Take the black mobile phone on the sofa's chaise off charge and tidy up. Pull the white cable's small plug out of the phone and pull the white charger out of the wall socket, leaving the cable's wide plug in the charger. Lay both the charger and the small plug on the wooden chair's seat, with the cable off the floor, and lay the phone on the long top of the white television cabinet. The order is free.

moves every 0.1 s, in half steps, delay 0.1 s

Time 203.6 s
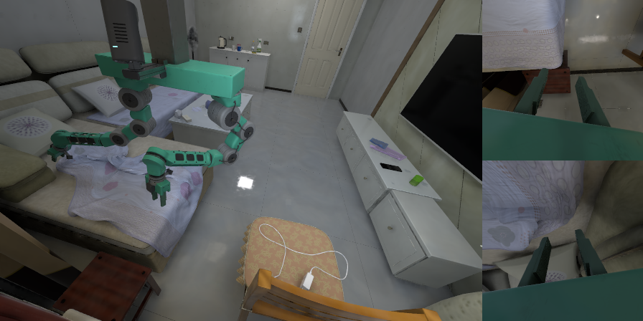C538 R202706479440579510483500401044e333644471 L414675377490598485583500444050e490644443

R540460562500508496500
R539464562500508496500
R530474548499508497500
R518482531
R509492513499502497500
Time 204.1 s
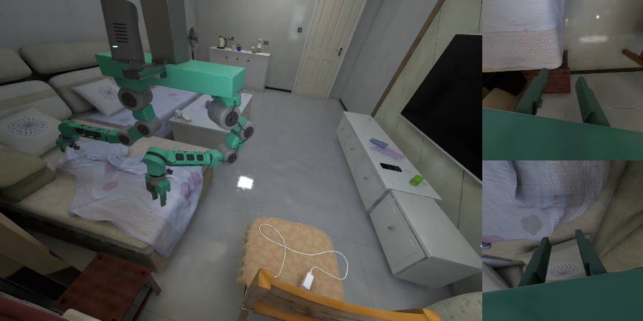C538 R211697493442580514476500403044e341645473 L414675377490598486583500444050e490644443

hold
hold
hold
hold
R492508507501502503521
R480516517503504504500
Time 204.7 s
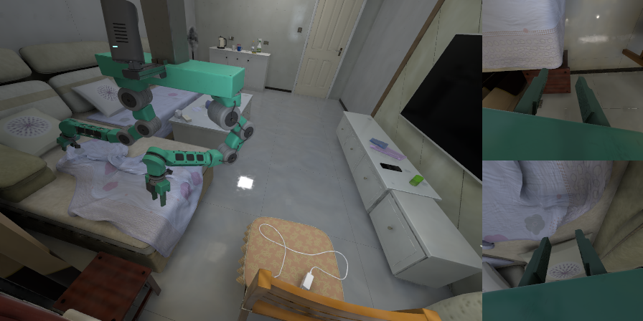C538 R211696494443581514476500403044e341645474 L414675377490598485583500444050e490644443

R466528532502508505500
R455534542503510508500
R448542550502510510500
R446544549504510511500
R452544543503510508500
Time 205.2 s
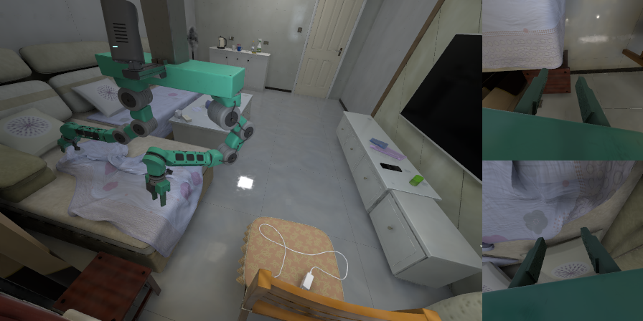C538 R203703503440578519470500405065e333644476 L414675377490598486583500444050e490644443

R460542531502508505500
R468540524500504504500
R474540516501502503500
R479540512
R479540507
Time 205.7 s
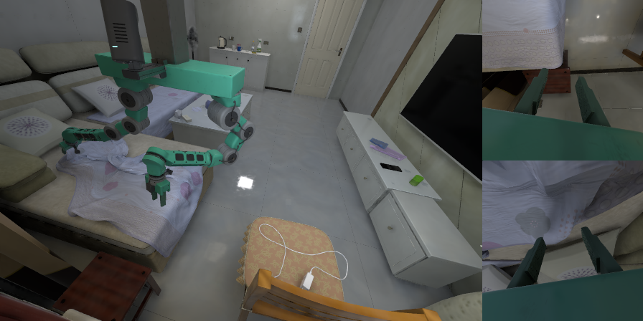C538 R193714511438575523465500406065e321640479 L414675377490598486583500444050e490644443

R481536506
R487528505
R494516504
hold
hold
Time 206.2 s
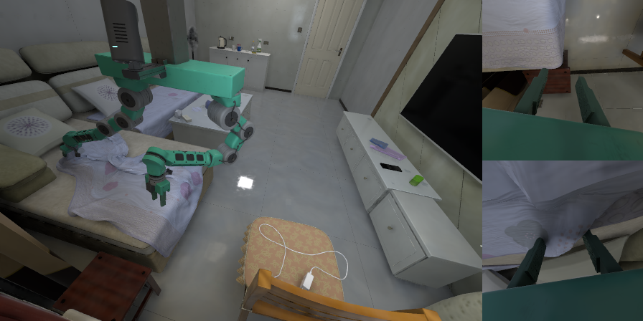C538 R188722512438575524464500407065e313636481 L414675377490598486583500444050e490644443

hold
hold
R500500500500500500490
R500500500500500500490
R500500500500500500490
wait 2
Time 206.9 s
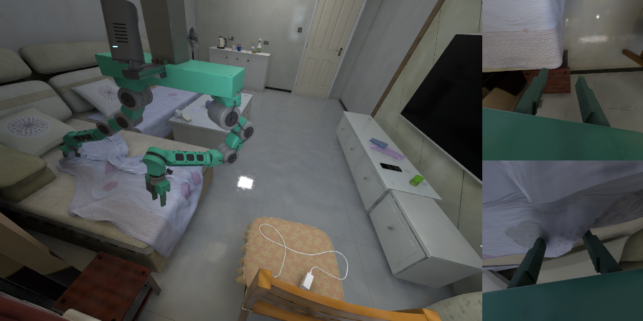C538 R189722512438575524464500407063e313636481 L414675377490598485583500444050e490644443

R500500500500500500490
R500500500500500500490
R500500500500500500490
R500500500500500500490
R500500500500500500490
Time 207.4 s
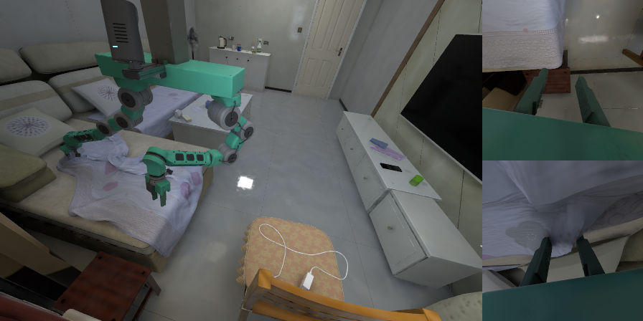C538 R189722512438575524464500407038e313636481 L414675377490598485583500444050e490644443

R500500500500500500490
R500500500500500500490
R500500500500500500490
R500500500500500500490
R500500500500500500492
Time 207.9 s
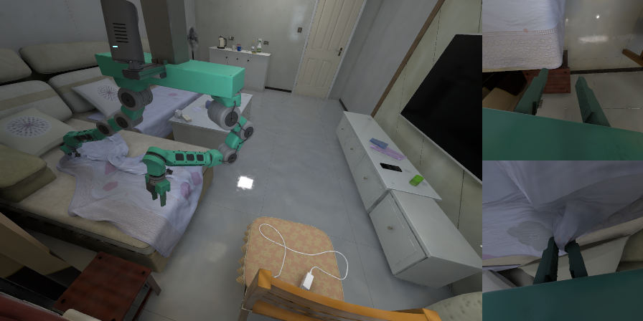C538 R189722512438575524464500407014e313636481 L414675377490598485583500444050e490644443

R501500498500500500494
R501500498500500500495
R500500500500500500495
hold
hold
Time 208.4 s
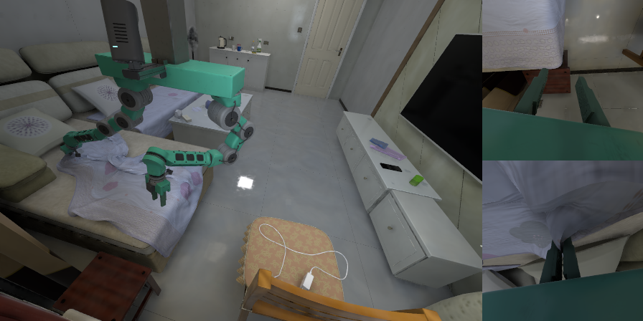C538 R189722512438575524464500407005e313636481 L414675377490598485583500444050e490644443

hold
R501500498500500500490
hold
hold
R496494498
R494482499
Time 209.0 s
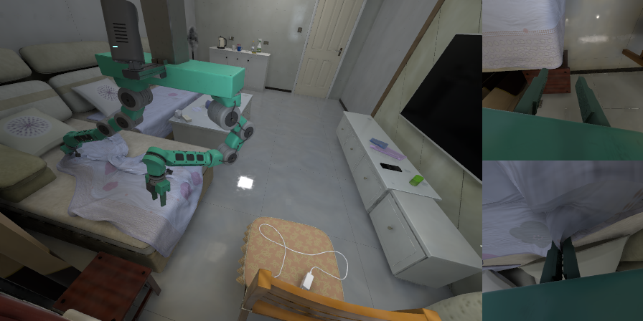C538 R189722512438574524464500407005e313636481 L414675377490598485583500444050e490644443

R487468496
R481460493501498503500
R471454490501494507500
R459450489504490511500
R449448486505488513500
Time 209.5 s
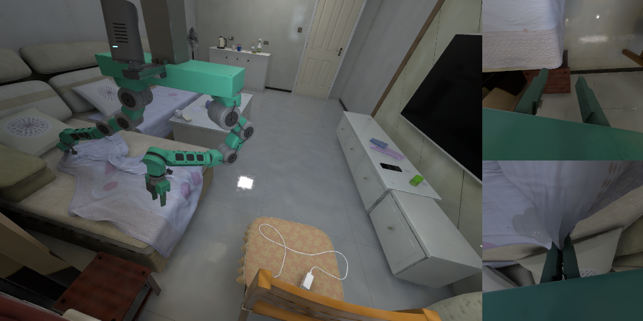C538 R185714511436573523466500406005e313635480 L414675377490598485583500444050e490644443

R444448483505488516500
R443450481505486518500
R443450481505484518500
R450456484504486515500
R459462489503490513500
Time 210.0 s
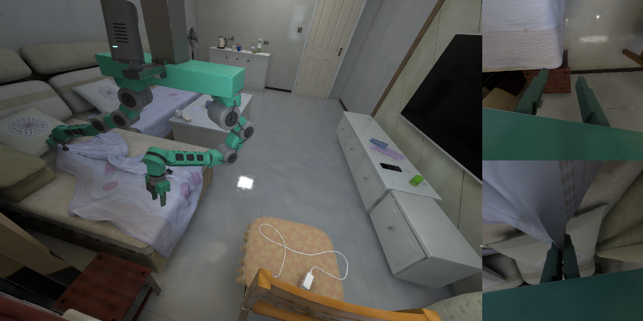C538 R171702507424563518476500403005e307629481 L414675377490598485583500444050e490644443

R473476491502492510500
R488488496
R498498499
hold
hold
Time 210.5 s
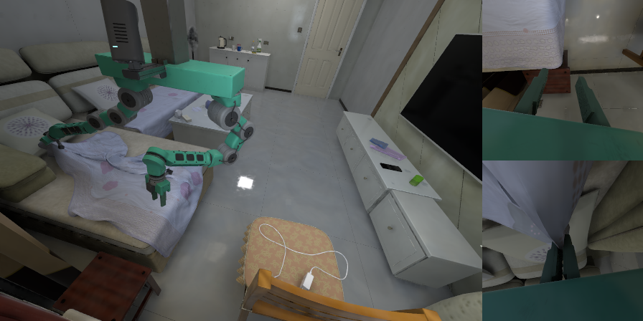C538 R166696505419557515481500402005e304626481 L414675377490598485583500444050e490644443

hold
hold
R498498499
R496498498
hold
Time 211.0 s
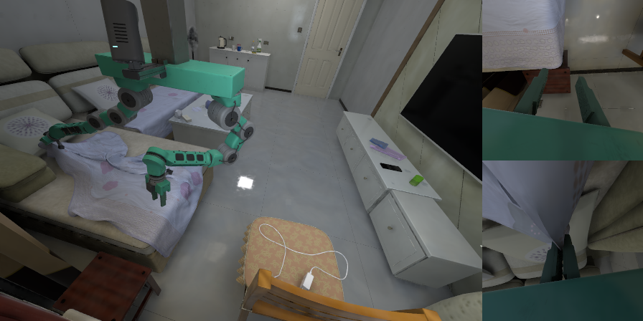C538 R166696505419557515481500402005e304626481 L414675377490598485583500444050e490644443

hold
hold
hold
hold
hold
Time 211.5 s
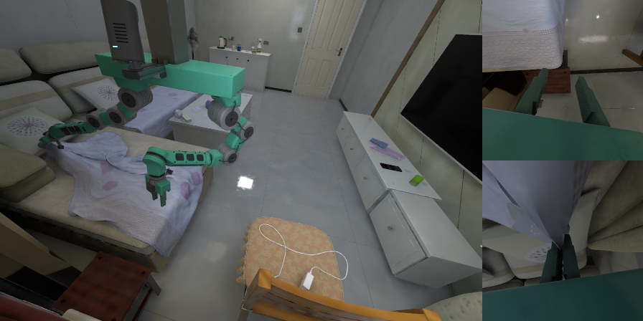C538 R165696505419557515481500402005e303625481 L414675377490598485583500444050e490644443

hold
hold
hold
hold
hold
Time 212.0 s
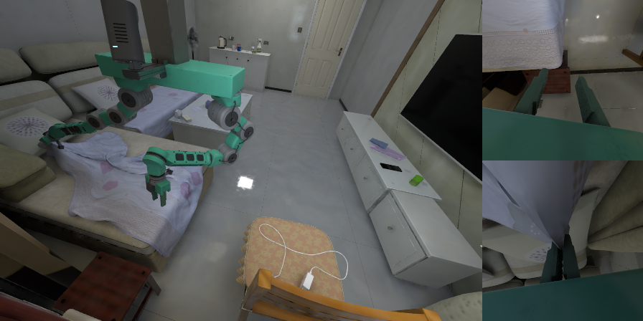C538 R165696505419557515481500402005e303625481 L414675377490598485583500444050e490644443

R498498499500500500540
R498498499500500500540
R498500499500500500540
R498500499500498500540
R498500499500498500540
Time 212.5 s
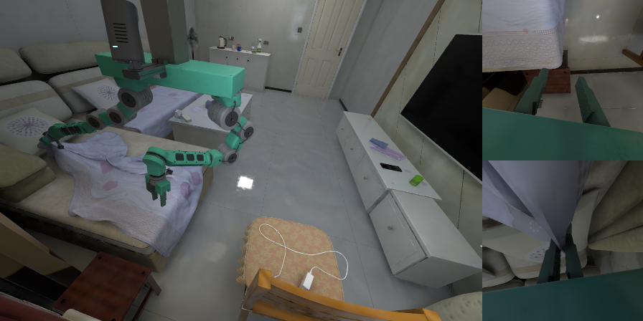C538 R165696505420557516481500402013e303625481 L414675377490598485583500444050e490644443

R500500500500500500540
hold
hold
hold
hold
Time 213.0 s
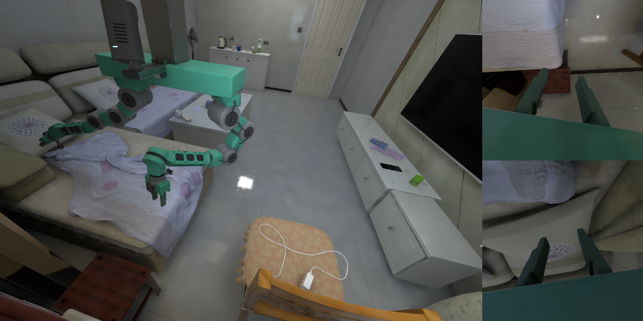C538 R165696505420557515481500402056e303625481 L414675377490598485583500444050e490644443

hold
R507494499501500498500
R517486497500500496500
R530472493499500493500
R546460489498500490500
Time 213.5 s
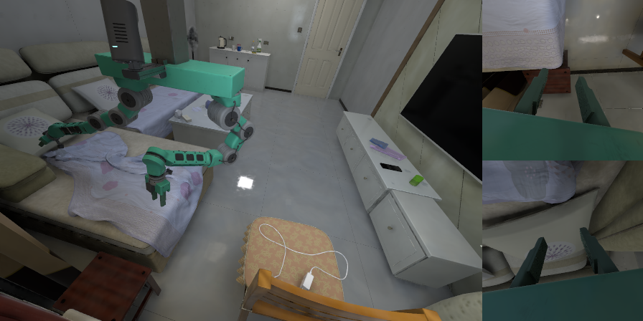C538 R167695505420559515481500402060e306628480 L414675377490598485583500444050e490644443

R555452485497500487500
R558454482497498487500
R564458474498494486500
R575464466501492485500
R588472452501488485500 L503500499
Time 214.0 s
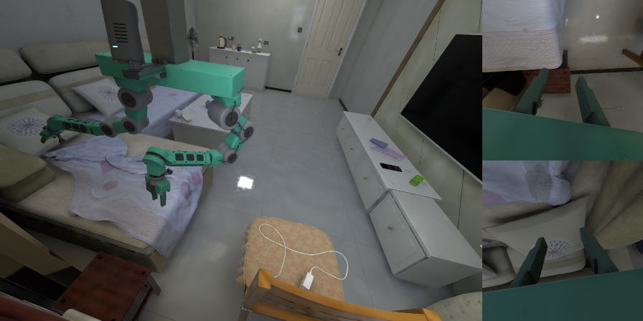C538 R181684500427567513483500401060e320635478 L414675377490598485583500444050e490644443

R601480441500484482500 L505500498
R608484435499480479500 L509500495500498500500
R611484434502480479500 L512498495500496500500
R611484434502480479500 L517496493500496500500
R612484433501480480500 L523496489500494500500
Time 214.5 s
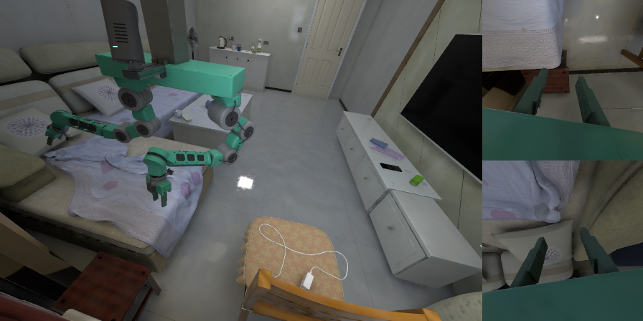C538 R206678486437577504497503400060e340640473 L416675376490598485584500445050e490643443

R612484433499480479500 L531498486500492500500
R612484431500480478500 L534496486500492500500
R612484433502478479500 L535496484499492502500
R608486431501476480500 L535496484497492501500
R607488428502476483500 L537496485498490499500
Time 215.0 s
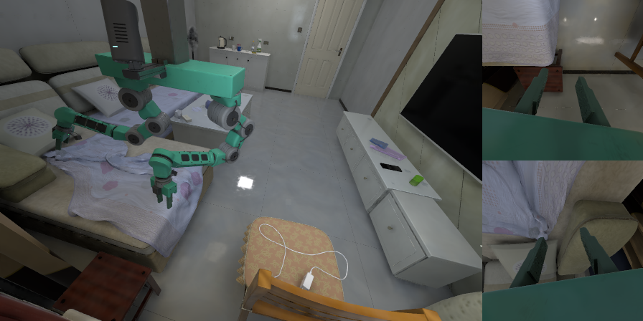C538 R235673469451587495515503401060e358641470 L423674373491598485587500451050e492643446

R608490426502476483500 L537494485500490500500
R607492424504474484500 L538494483500490500500
R604492420503472486500e555496507 L538496483498492499500
R602496416504468488500 L535496484498492499500
R600500416503468490500 L537496485499490502500
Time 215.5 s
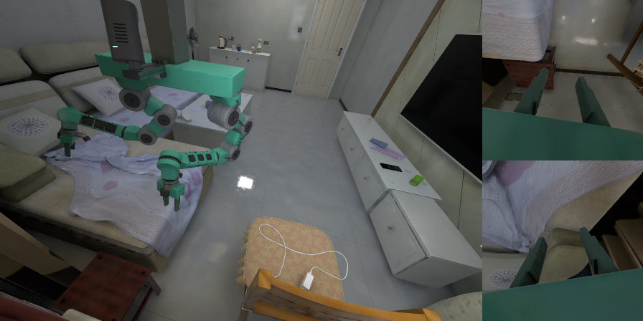C538 R262670450464593488537502407060e374638470 L433673368492598483591500458050e493643449

R598500415504468491500 L538494483499490502500
R597502412504466491500 L538496483500490500500
R595502411504464493500 L535496484498492499500
R595504411504464493500e515492519 L535496484498492499500e493518501
R597504412504464493500 L537496485500490500500
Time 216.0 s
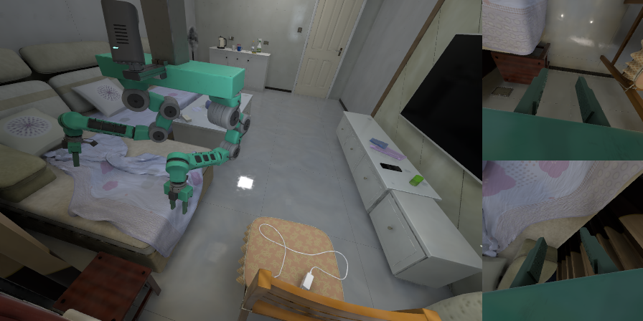C538 R287669428475595483562502421060e385636477 L442672364493598482594500466050e492643452

R597504412504466493500 L535494484499490502500
R598502410504466493500 L532494485498492499500
R597502412504466493500 L529496487498492499500
R592502418503466495500 L523498489500494500500
R582502425503470495500 L518498491500496500500
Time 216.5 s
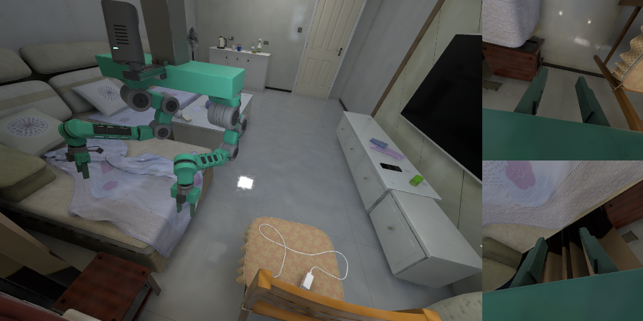C538 R311670406485597481583502444060e383636483 L451670360495598480596500473050e491645452

R565504441503476495500 L514498494500496500500
R543502459502484496500 L509498495
R523502480
hold
hold
